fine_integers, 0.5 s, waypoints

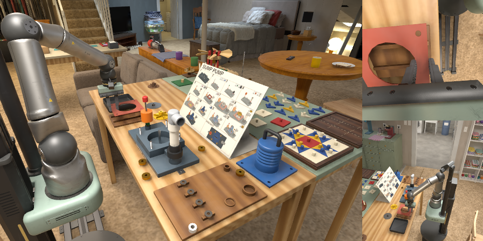R 298 297 73, 0 0 -100, -100 4 0, 24. Base. Camera 105 -767 542, 42 78 -47, 88 -48 -1
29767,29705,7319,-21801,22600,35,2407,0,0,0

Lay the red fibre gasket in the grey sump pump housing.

30204,25588,16517,-21817,22608,29,1913,3,6,-1
